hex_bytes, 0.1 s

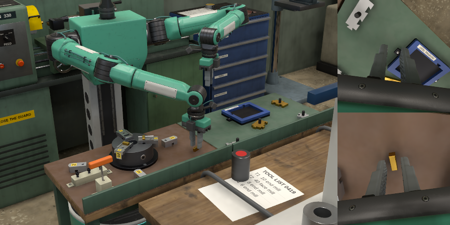R 87 907 1672, 0 100 0, 76 0 -65, 23. L 158 754 1957, 0 100 1, 45 0 89, 20. Camera 937, -1 42 91, 100 3 0

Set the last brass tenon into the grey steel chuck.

7F57FA829800800800CB3800800800800800800D22
